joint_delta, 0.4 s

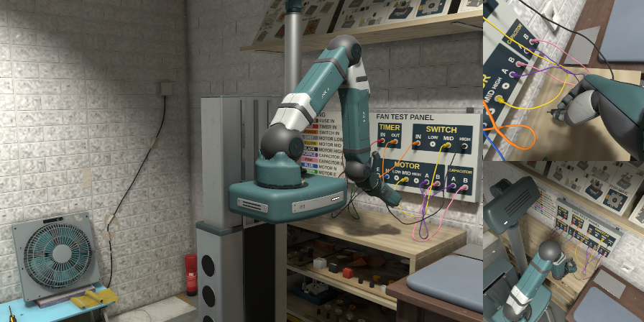R joints -85 36 137 -46 105, 78 506 120, -51 78 -37, 80 27 -53, 0, tips 16 36 124, 16 57 126, 7 45 64. Torso joints 660. Base. Camera 850 -830 457, -75 65 -14, 66 75 -1

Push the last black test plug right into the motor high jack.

R494431481640672500t501507498i501493498m500500500 B500500500
